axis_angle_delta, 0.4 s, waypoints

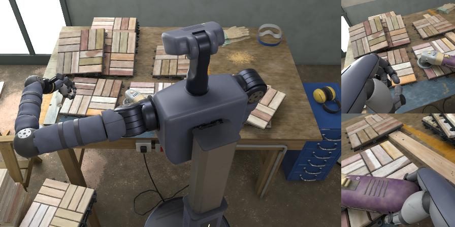R 442 20 71, 61 29 -74, 33 -94 -10, 40, tips 13 11 127, 19 73 125, 3 59 127, -12 58 122, -28 60 109. L 471 381 323, -16 -44 -88, -94 34 0, 0, tips 18 -37 106, 19 -56 108, 6 -44 74, -10 -40 66, -21 -39 60. Base. Camera -650 366 1380, 62 -24 -75, -36 -93 1

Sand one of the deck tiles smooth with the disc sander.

right position: -0.1 -0.8 0.3; rotation: 0.24 -0.50 -0.83 1.7; gripper: 2.5; thumb: 0.2 2.4 -0.1; index: 0.1 -1.9 -0.5; middle: 0.2 -1.2 -0.5; little: 0.0 0.0 0.0
left position: 0.0 0.0 0.0; rotation: 0.19 0.56 -0.81 0.3; thumb: 0.0 -0.1 0.0; index: 0.0 0.0 0.0; middle: 0.0 0.0 0.0; ring: 0.0 0.0 0.0; little: 0.0 0.0 0.0
base: 0.0 0.0 -0.1
